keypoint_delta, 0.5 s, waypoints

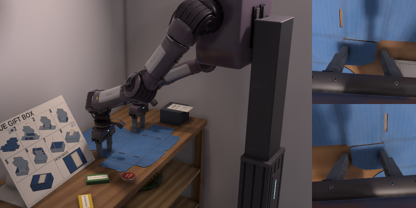R -84 828 1911, -3 100 -5, -46 -6 -88, 61. L -217 828 1654, 2 100 5, -46 5 -89, 61. Base. Camera 1642, 0 35 94, 100 0 0

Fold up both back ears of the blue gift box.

R500483499490504477494492487 L500481501512504523508492513 B500500500
